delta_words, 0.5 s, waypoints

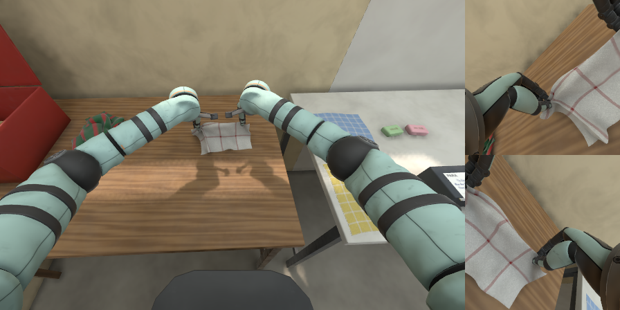R 36 494 541, 0 100 0, -16 0 99, 0, tips 14 32 105, 14 45 104, 3 39 105. L -131 495 516, 0 100 0, 15 0 -99, 0, tips 13 -35 104, 17 -46 105, 3 -41 105. Base. Head 0 46. Camera 1375, 0 79 61, 100 0 0

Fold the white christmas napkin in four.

R right 1 up 60 tipaway 0t503527486i503486494m501491495 L left 1 up 59 tipaway 0t504475488i500516492m501510495 B500500500
